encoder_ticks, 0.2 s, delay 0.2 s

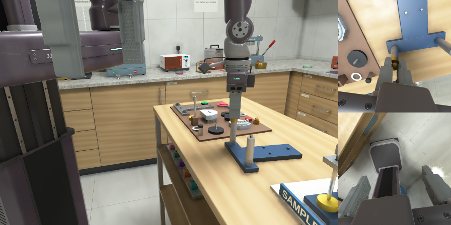R joints -8 2 16 131 0 31 8, 314 -153 1165, 0 0 -100, 0 -100 0, 94. L joints 13 48 13 113 1 5 -3, 389 266 972, 1 0 -100, 19 -98 0, 12. Torso joints 883. Base. Camera 489 -351 1187, -42 85 -33, 90 44 -3
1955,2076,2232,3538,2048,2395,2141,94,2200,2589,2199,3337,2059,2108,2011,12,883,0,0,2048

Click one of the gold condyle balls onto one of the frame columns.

1953,2077,2230,3536,2047,2399,2143,94,2200,2606,2203,3325,2062,2102,2007,0,883,0,0,2048
